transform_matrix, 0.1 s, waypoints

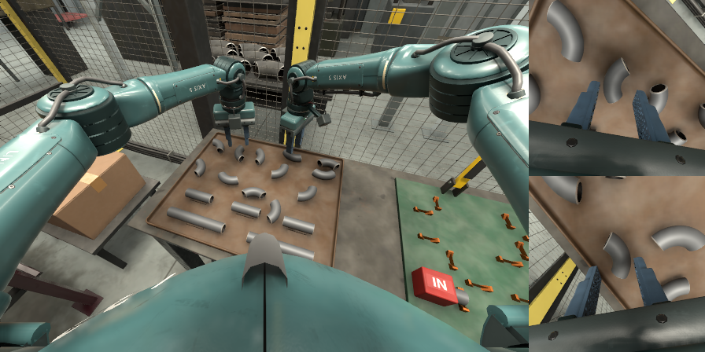R 588 -93 64, 0 -1 -100, -79 61 0, 41. L 602 84 67, 0 0 -100, 11 -99 0, 42. Base. Head 0 49. Camera 107 0 468, 66 0 -75, 0 -100 0
right matrix: -0.612 -0.791 -0.001 0.588 -0.791 0.612 -0.005 -0.093 0.005 -0.002 -1.000 0.064; gripper: 0.041
left matrix: 0.994 0.112 0.002 0.602 0.112 -0.994 -0.004 0.084 0.001 0.004 -1.000 0.067; gripper: 0.042
base: 0.000 0.000 0.000
head: 0.001 0.855

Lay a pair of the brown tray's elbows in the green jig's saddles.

right matrix: -0.555 -0.832 -0.001 0.584 -0.832 0.555 -0.005 -0.090 0.005 -0.002 -1.000 0.026
left matrix: 0.999 0.051 -0.007 0.599 0.051 -0.999 -0.004 0.087 -0.007 0.003 -1.000 0.028
base: -0.001 0.000 0.000
head: 0.002 0.851
